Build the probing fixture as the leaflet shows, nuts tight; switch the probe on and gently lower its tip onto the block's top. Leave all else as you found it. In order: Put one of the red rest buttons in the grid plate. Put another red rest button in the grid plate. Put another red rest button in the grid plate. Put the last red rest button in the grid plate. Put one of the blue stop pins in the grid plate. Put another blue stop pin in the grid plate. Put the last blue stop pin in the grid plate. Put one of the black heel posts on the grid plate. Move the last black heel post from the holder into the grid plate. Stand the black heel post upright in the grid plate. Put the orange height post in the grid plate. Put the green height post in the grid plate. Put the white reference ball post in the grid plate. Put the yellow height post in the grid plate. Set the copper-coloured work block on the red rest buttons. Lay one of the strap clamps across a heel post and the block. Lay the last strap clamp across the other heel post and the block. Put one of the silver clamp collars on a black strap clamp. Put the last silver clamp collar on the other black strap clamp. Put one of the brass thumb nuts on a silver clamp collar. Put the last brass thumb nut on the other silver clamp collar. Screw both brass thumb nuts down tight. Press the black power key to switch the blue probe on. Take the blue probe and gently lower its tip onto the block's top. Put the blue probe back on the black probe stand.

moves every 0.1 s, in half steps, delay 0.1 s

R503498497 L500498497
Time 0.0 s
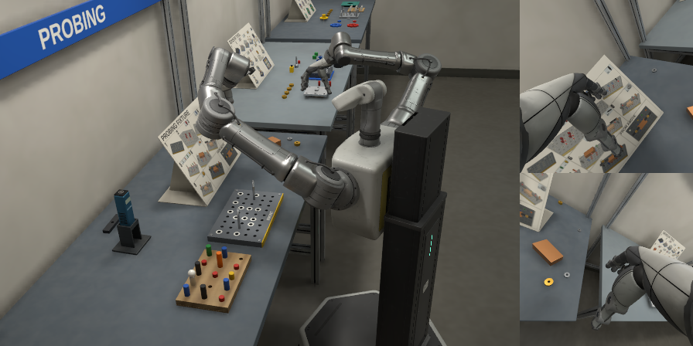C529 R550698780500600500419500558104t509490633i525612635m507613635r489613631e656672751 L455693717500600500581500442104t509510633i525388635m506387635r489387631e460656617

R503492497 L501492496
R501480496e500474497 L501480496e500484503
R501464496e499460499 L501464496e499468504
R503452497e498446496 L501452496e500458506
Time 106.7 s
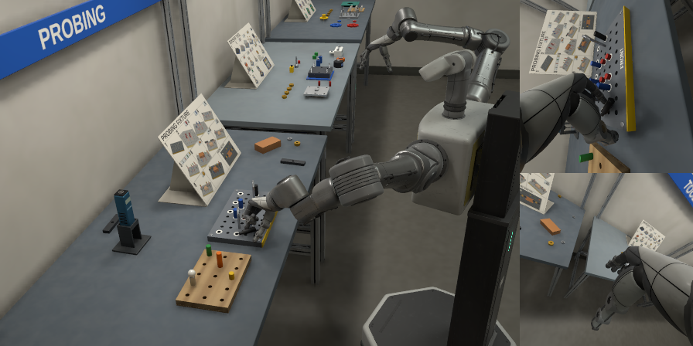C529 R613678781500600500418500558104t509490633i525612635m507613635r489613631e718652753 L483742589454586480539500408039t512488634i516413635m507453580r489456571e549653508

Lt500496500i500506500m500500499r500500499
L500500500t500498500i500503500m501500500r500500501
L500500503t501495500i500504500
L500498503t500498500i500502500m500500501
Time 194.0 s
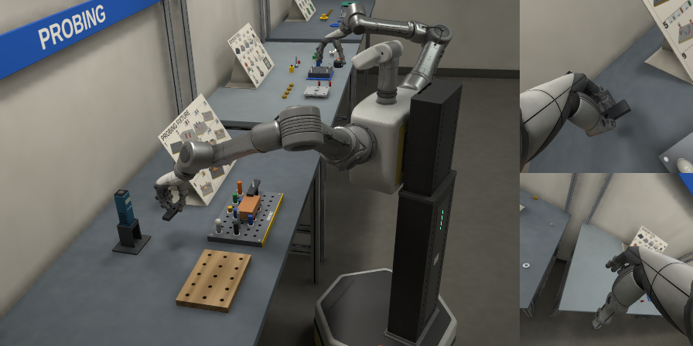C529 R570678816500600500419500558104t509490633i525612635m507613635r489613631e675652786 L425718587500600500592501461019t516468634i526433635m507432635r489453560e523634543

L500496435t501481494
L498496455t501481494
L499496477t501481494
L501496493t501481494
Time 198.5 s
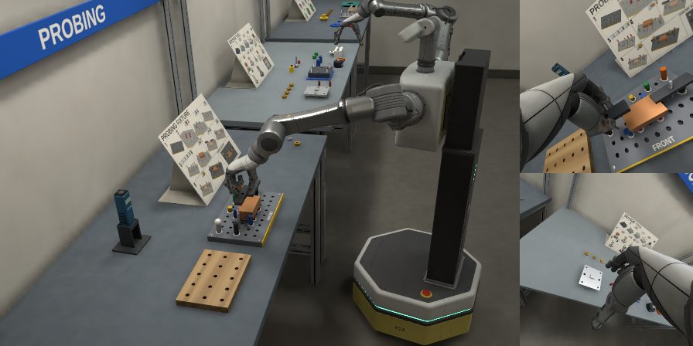C529 R599677883500600500411500546104t509490633i525612635m507613635r489613631e708652869 L474718604501600501597499474019t516468634i526433635m507432635r489453560e583647602

L486524479t500481494
L498520493t500481494
Lt500481494
Lt500481494
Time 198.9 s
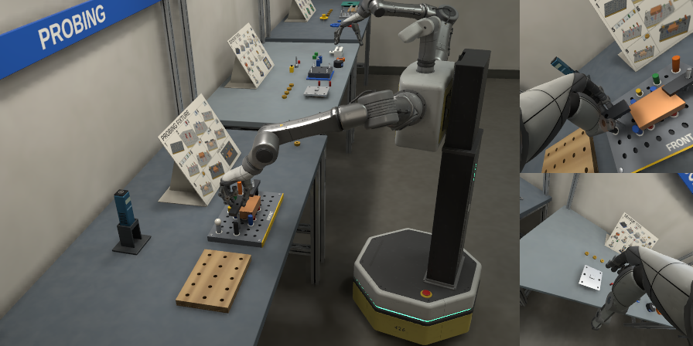C529 R599677883500600500411500546104t509490633i525612635m507613635r489613631e708652869 L472722601501600500597500474019t516468634i526433635m507432635r489453560e580650602

Lt500481494
Lt500481494
Lt500481494
Lt500481494
Lt500481494
Lt500481494
Lt500481494
Lt500481494
Lt500481494
Lt500481494
Lt500481494
Lt500481494
Lt500481494
Lt500481494
L503498503500498500500t499481494
L503500503500496500500t499481494
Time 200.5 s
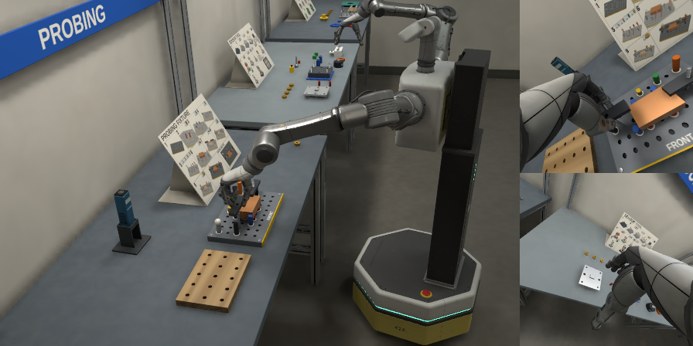C529 R599677883500600500411500546104t509490633i525612635m507613635r489613631e708652869 L472722601500600500597500475019t516468634i526433635m507432635r489453560e580649602

L503502503t499481494
L503506500t499481494
L503512500t499481494
L503518500t499481494
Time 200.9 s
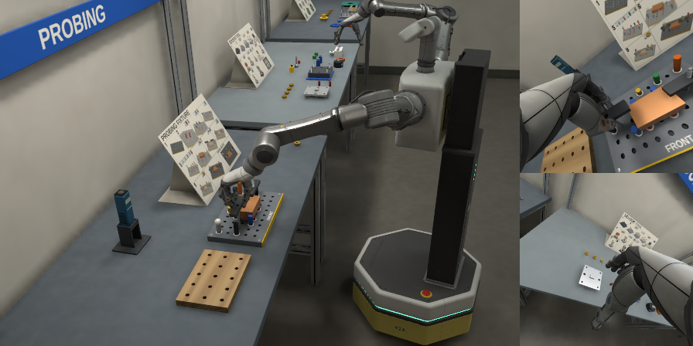C529 R599677883500600500411500546104t509490633i525612635m507613635r489613631e708652869 L472724602501600500597500476019t516468634i526433635m507432635r489453560e580650602

L501520501t499481494
L503518503t499481494
L503518503t499481494
L503518500t499486495i499506498m500508496
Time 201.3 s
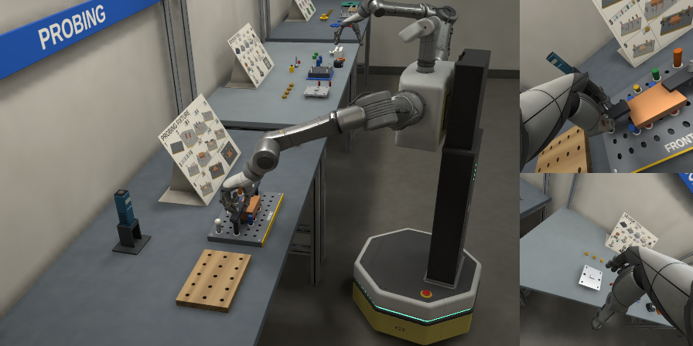C529 R599677883500600500411500546104t509490633i525612635m507613635r489613631e708652869 L472729602500600500597500476019t516468634i526433635m507432635r489453560e579651602

L503514500t500495499i500502500m500503499
L503506500t500501500i500499500m500499500
L504500501
Li500499500m500499500
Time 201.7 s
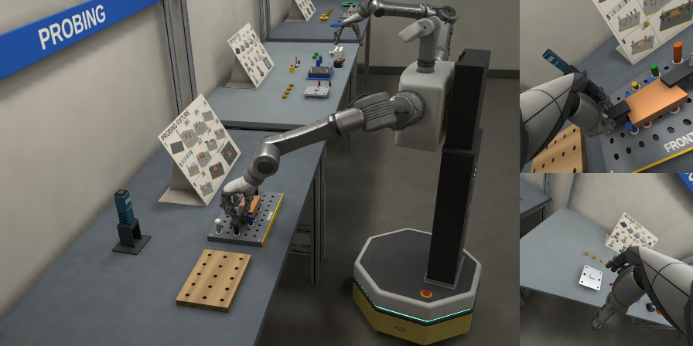C529 R599677883500600500411500546104t509490633i525612635m507613635r489613631e708652869 L472732602500600500597500476022t515470634i526432635m507431635r489453560e578651602

L503496500t500500499i500499500m500499500
Lt500502500i500497500m500497500
Lt499506500i500494500m500494500r500501503
Lt499505500r500503506
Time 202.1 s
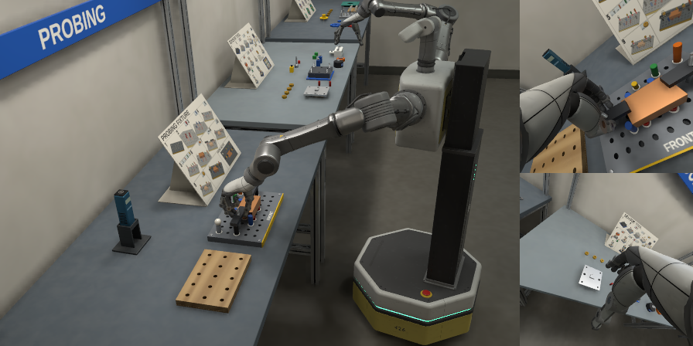C529 R599677883500600500411500546104t509490633i525612635m507613635r489613631e708652869 L472732602500600500597500476028t515472634i526428635m507428636r489453561e578651602

Lt500502500m500497500r500503507
Lr500502507
L503496500r500501505
L503488500
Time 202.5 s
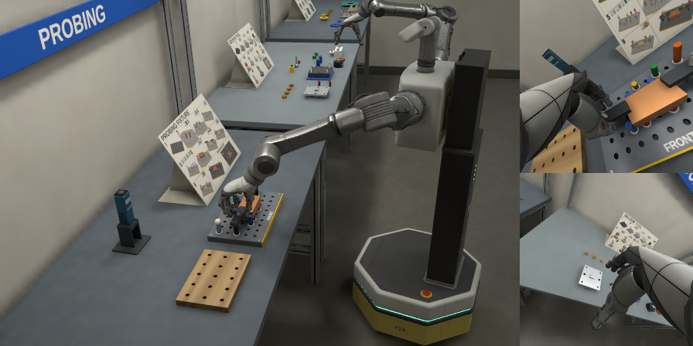C529 R599677883500600500411500546104t509490633i525612635m507613635r489613631e708652869 L472732602500600500597500476033t515474634i526425635m507425636r489457569e578651602

L501480501r500500502
L501484501
hold
hold
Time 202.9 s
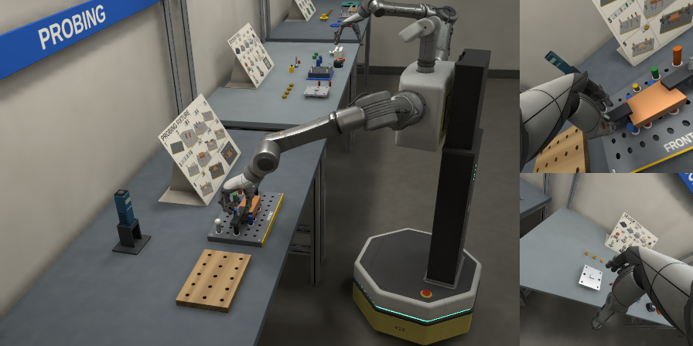C529 R599677883500600500411500546104t509490633i525612635m507613635r489613631e708652869 L472730602500600500597500476033t515474634i526425635m507425636r489457571e579651602

L503498500
hold
Lt499504501i499494501m499504497
Lt498515502i497482502m498518485
Lt495527501i496471501m499525467
Lt495530498i493472498m500521457
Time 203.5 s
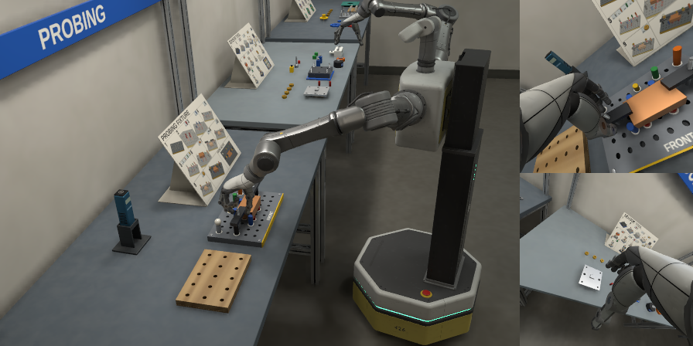C529 R599677883500600500411500546104t509490633i525612635m507613635r489613631e708652869 L472729602500600500597500476048t512488636i523407638m505440621r489457571e579651602

Lt497523497i494480497m501514463
Li495491497m501506475
hold
Lm501500495
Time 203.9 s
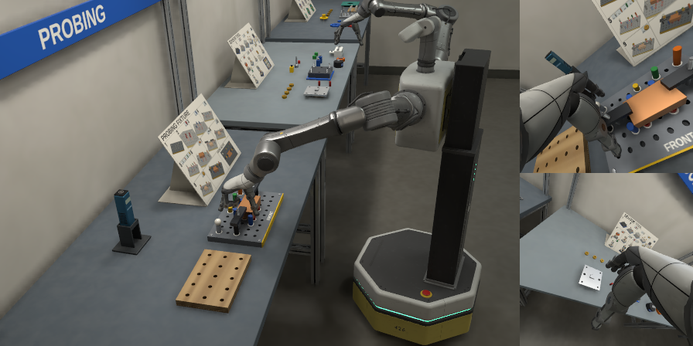C529 R600677883500600500411500546104t509490633i525612635m507613635r489613631e708652869 L473729602500600500597500476072t509510633i517391635m506453582r489457571e579651602

L500496500t500496501i499500500
L500478503
L501458511t500492502i500503501m500500498r500500499
L500440530t500499500i500499500m499500500r499500500
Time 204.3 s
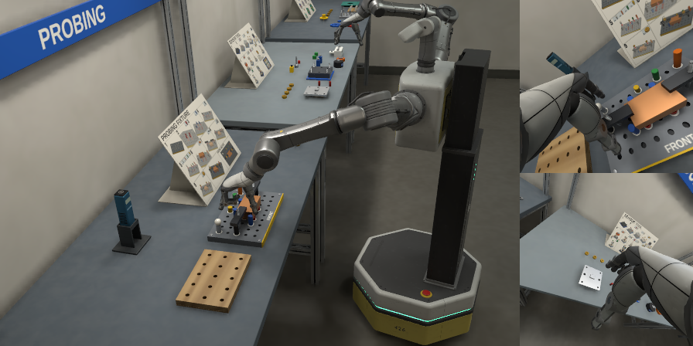C529 R599677883500600500411500546104t509490633i525612635m507613635r489613631e708652869 L472725603500600500597500476067t509506634i516392636m507453580r489457571e580650602

L497428548t500497500i500502500r499500500
L492426566t501495499i500504499m500500501r500500501
L490432580t501491499i500507499
L489440590t502491500i500506499
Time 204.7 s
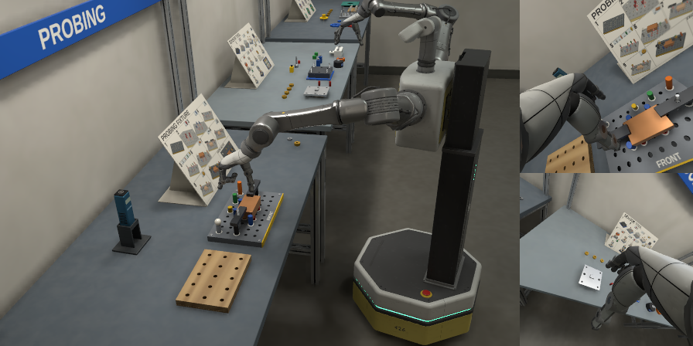C529 R599677883500600500411500546104t509490633i525612635m507613635r489613631e708652869 L470710617500600500597500476057t510499634i516399636m507453580r489457572e581647603

L489446593t502491497i500506499
L489450595501500501500t502490494i500508497
L488456597t503489490i500510493
L486460598t503490491i500510490
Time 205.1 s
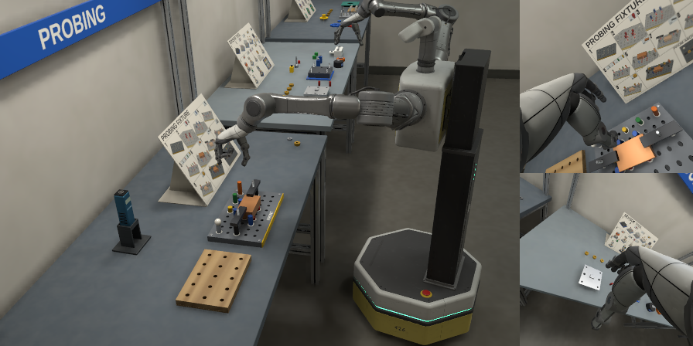C529 R599677883500600500411500546104t509490633i525612635m507613635r489613631e708652869 L467699638500600500597500477039t513486628i516410632m507453580r489457572e576650604

L488462600t502490494i500509491
L488464603500500500500t502491498i501509495
L487468601i501510498
L487470604i500504500
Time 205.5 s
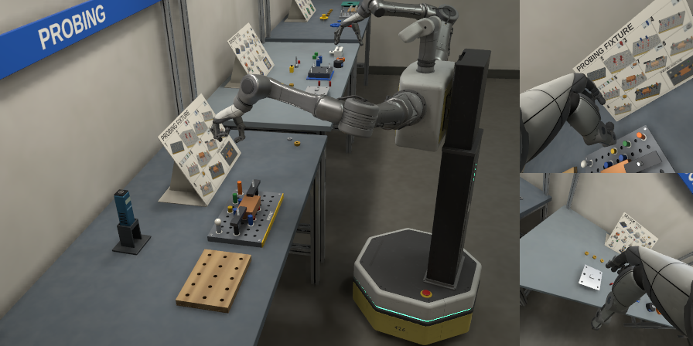C529 R599677883500600500411500546104t509490633i525612635m507613635r489613631e708652869 L464692660500600500597500477022t515475623i517422624m507453580r489457572e563660608

L487472604t500498500i500504500e423538546
L487474604t498507502r500500499
L488476605t499502501i501508498m500500498r500500498
L488480605t500498499i500501500m500500501r500500499
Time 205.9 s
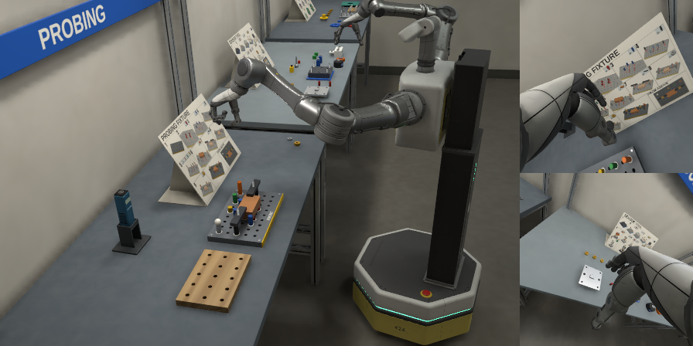C529 R599678883500600500411500546104t509490633i525612635m507613635r489613631e708652869 L461686683500600500597500477023t515478624i517427623m507453580r489457571e546667619

L487482604t501491497i500503499m500500499
L487484604t501496499i500497501m500500501r500500501
L488486605i500498500
L488488605e449500589
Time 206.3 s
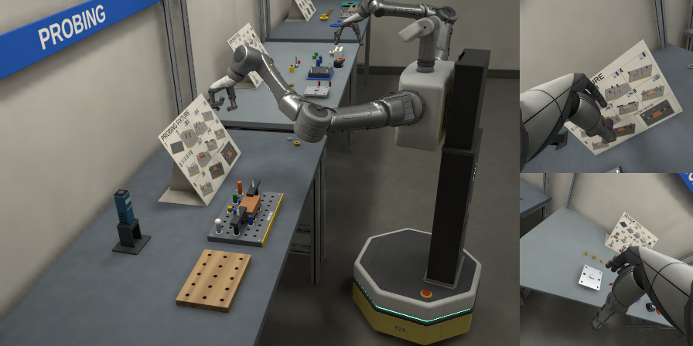C529 R599678883500600500411500546104t509490633i525612635m507613635r489613631e708652869 L458683703500600500597500477016t516472622i518427623m507453580r489457571e535670632

L487490604
L487490604
L487496604501498501500
L488500605
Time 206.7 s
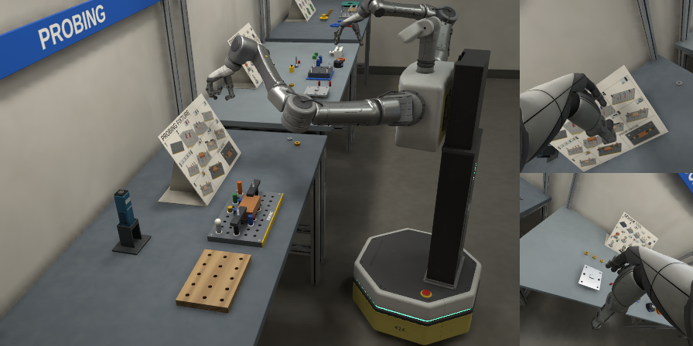C529 R599678883500600500411500546104t509490633i525612635m507613635r489613631e708652869 L454682730501600500597499477017t516473622i518426623m507453580r489457571e524670657

L488502605
L487506604
L485510603
L487516601e495498598
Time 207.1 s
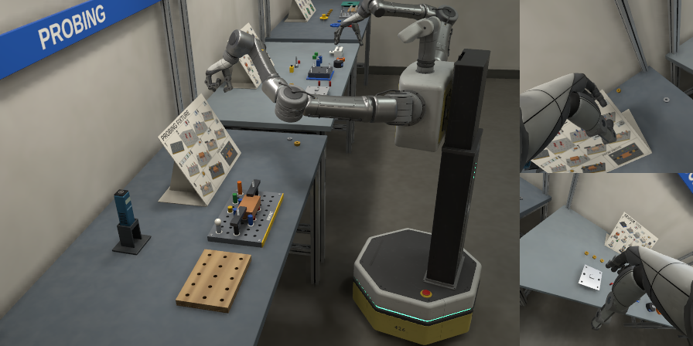C529 R599678883500600500411500546104t509490633i525612635m507613635r489613631e708652869 L451683753501600500597499478017t516473622i518426623m507453580r489457571e520670679

L487522601e499498602
L486530598e505504602
L486538596
L486548587
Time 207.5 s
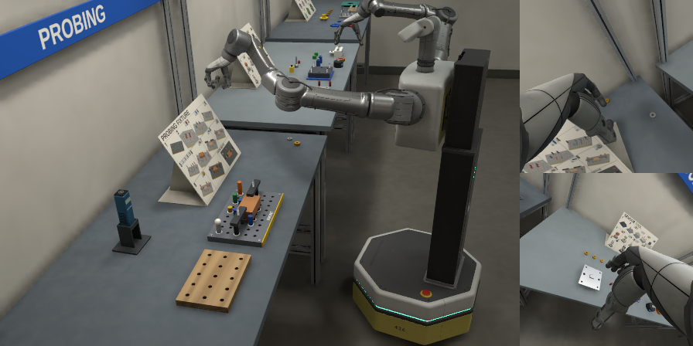C529 R599678883500600500411500546104t509490633i525612635m507613635r489613631e708653870 L448689776501600500597499478017t516473622i518426623m507453580r489457571e521669702

L487562580
L489578566
L494592548
L494602524
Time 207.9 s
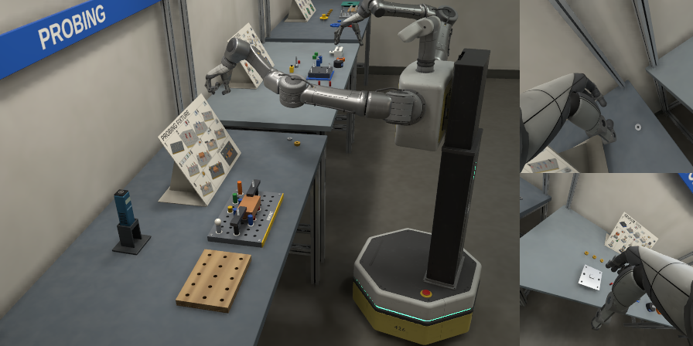C529 R600678883500600500411500546104t509490633i525612635m507613635r489613631e708652870 L446706792501600500597499477017t516473622i518426623m507453580r489457571e525677718

L497606506
L500610497e495560490
L501608496
L501598496
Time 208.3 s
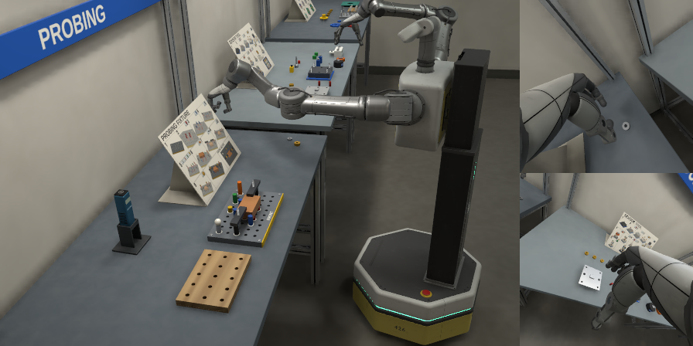C529 R599678883500600500411500546104t509490633i525612635m507613635r489613631e708653869 L445729793500600500597500478017t516473622i518426623m507453580r489457571e524690716

L503588497
L501570496
L501548496
L501522496
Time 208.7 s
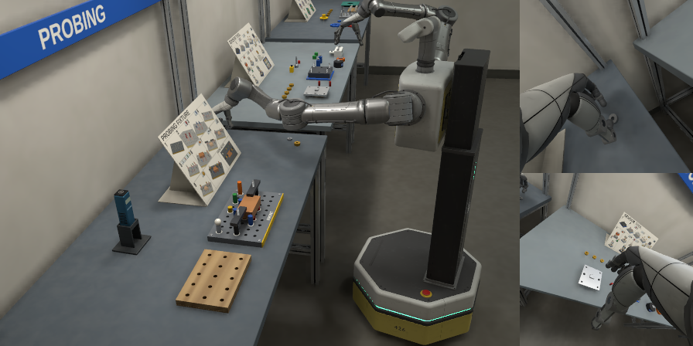C529 R599678883500600500411500546104t509490633i525612635m507613635r489613631e708653869 L445745793500600500597500477017t516473622i518426623m507453580r489457571e525699716

hold
L503498497
hold
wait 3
L501498496
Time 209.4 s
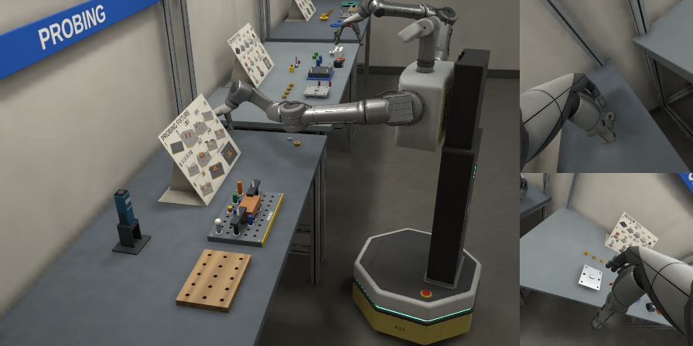C529 R599678883500600500411500546104t509490633i525612635m507613635r489613631e708653869 L445746793500600500597500477017t516473622i518426623m507453580r489457571e525699716

L501498493
hold
L501498496
hold
hold
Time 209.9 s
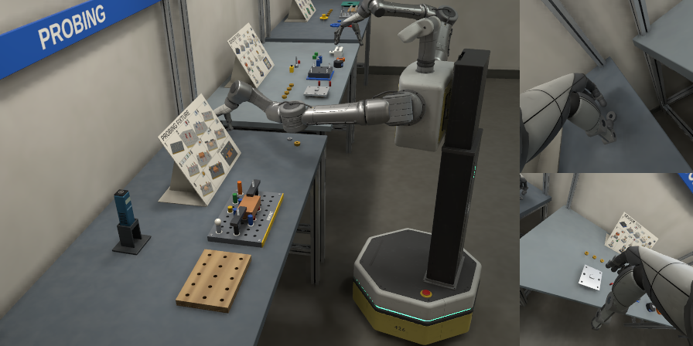C529 R599678883500600500411500546104t509490633i525612635m507613635r489613631e708653869 L445746793500600500597500478017t516473622i518426623m507453580r489457571e525699715

L501508496
L501518496
L501522496
L501518496t501498500i500501500
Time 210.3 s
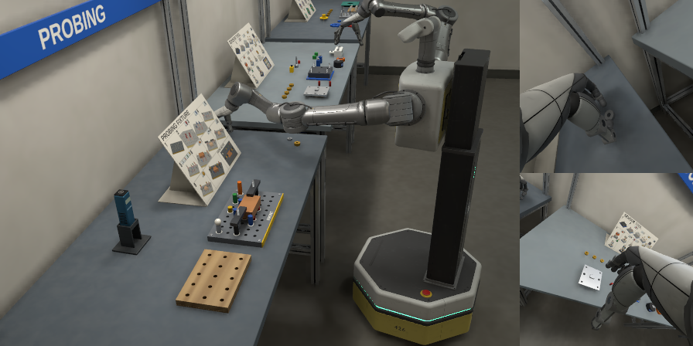C529 R599678883500600500411500546104t509490633i525612635m507613635r489613631e708653869 L445750793500600500597500477017t516473622i518426623m507453580r489457571e525701716

L501512496t501495500i500504501
L503506497t501495500
L503506497t501495500i500504501
Lt501495500i501505500
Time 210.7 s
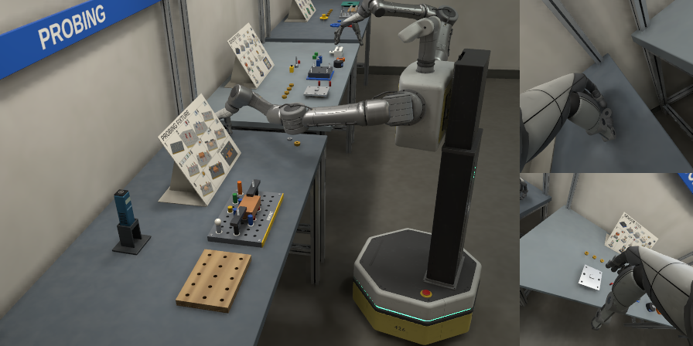C529 R600678883500600500411500546104t509490633i525612635m507613635r489613631e708652869 L444751793500600500597501478011t517468622i518428624m507453580r489457571e525702716

Lt501495500i501505500
Lt501495500i501505500
Lt500498499i500502499
Lt500495498i500505498m500500498r500500498
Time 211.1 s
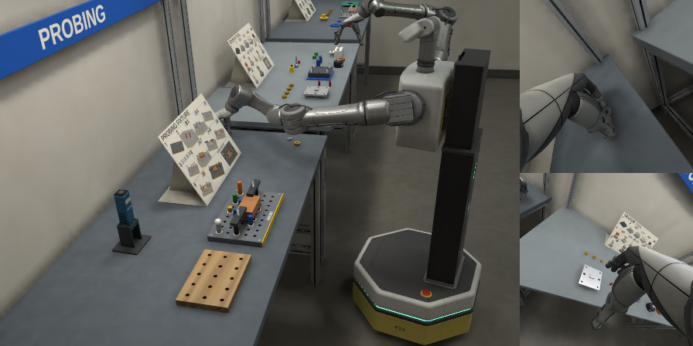C529 R600678883500600500411500546104t509490633i525612635m507613635r489613631e708652869 L444751792499600500597501478007t517465623i518430624m507453580r489457571e525702716

Lt500495498m500500496r500500497
Lr500500497
Lt500495499i501505499m500500497r500500497
L503498497t500495499m500500497r500500497
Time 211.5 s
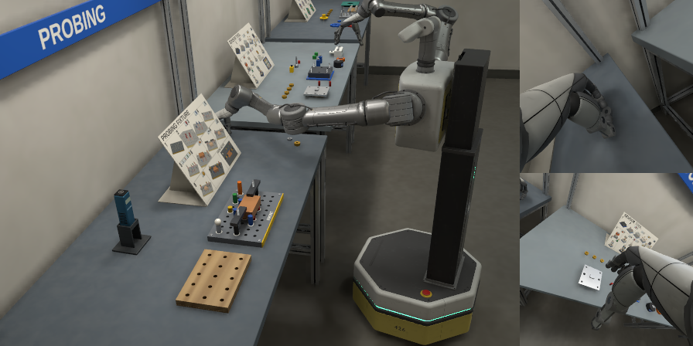C529 R600678883500600500411500546104t509490633i525612635m507613635r489613631e708652869 L444751793500600500597500478006t517464622i518431623m507453576r489456568e525702716

L503494497t500495499m500500497r500500497
L503488497
L503478497t500494498i500506498m500500497r500499497
L504462496
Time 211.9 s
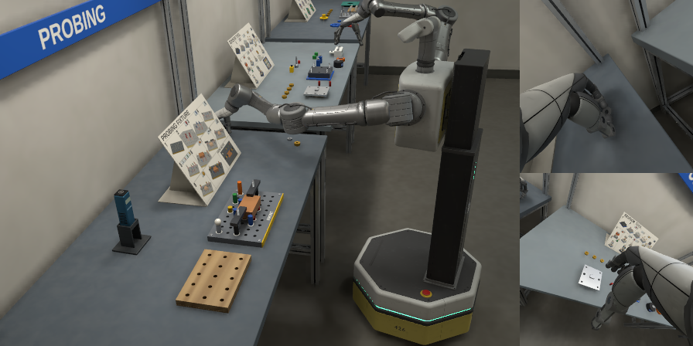C529 R599678883500600500411500546104t509490633i525612635m507613635r489613631e708653869 L444749793500600500597500478004t517463622i518433623m507453573r489456565e525701716

L503446497t500494498m500500497r500499497e497470506
L501426496t500494498m500500497r500499497e495454506
L503408497t500494498m500499497
L503396497t500496499i500503500r500499499
